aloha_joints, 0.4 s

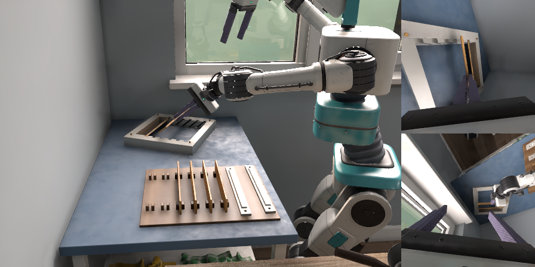R joints 127 35 -89 94 -77 104 -106, 481 -181 388, 33 -9 -94, 26 97 0, 128. L joints 81 8 -99 80 32 -67 -3, 658 -23 87, 77 -5 -64, 64 -2 77, 5. Torso joints 339. Base. Camera 153 1257 572, 28 -88 -38, -95 -31 0
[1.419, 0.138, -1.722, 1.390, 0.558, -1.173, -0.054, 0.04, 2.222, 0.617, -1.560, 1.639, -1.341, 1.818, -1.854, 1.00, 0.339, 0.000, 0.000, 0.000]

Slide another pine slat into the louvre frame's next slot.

[1.408, 0.130, -1.723, 1.351, 0.556, -1.146, -0.067, 0.00, 2.222, 0.618, -1.559, 1.640, -1.341, 1.818, -1.854, 1.00, 0.339, 0.000, 0.000, 0.000]
